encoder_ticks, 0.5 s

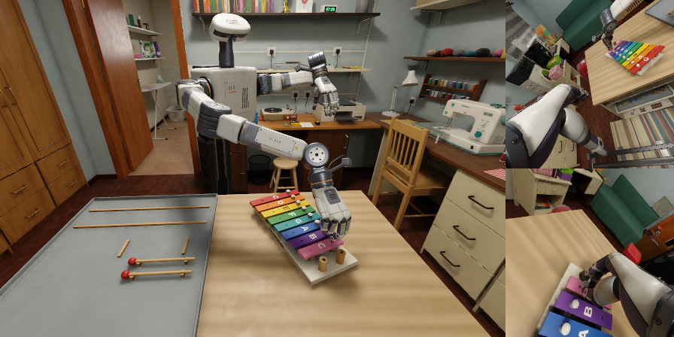R joints 85 21 -103 50 61 -56 67, 777 -222 81, 0 0 -100, 92 -40 0, 3, tips 15 36 124, 24 59 126, 6 49 123, -11 43 56, -22 42 51. L joints 98 67 -75 129 -94 75 -144, 451 201 309, 0 0 -100, -88 48 0, 96, tips 15 12 123, 21 -106 124, 4 -106 125, -13 -107 122, -28 -104 102. Torso joints 706. Base. Camera 974 -717 533, -65 62 -45, 69 72 -1
3015,2283,874,2615,2743,1409,2811,3,15,36,124,24,59,126,6,49,123,-11,43,56,-22,42,51,3164,2816,1199,3517,976,2903,406,96,15,12,123,21,-106,124,4,-106,125,-13,-107,122,-28,-104,102,706,0,0,2048

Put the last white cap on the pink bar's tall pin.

3006,2282,873,2612,2736,1415,2818,0,17,45,121,22,50,123,6,49,123,-10,42,56,-21,41,52,3164,2816,1199,3517,976,2903,406,96,15,12,123,21,-106,124,4,-106,125,-13,-107,122,-28,-104,102,706,0,0,2048
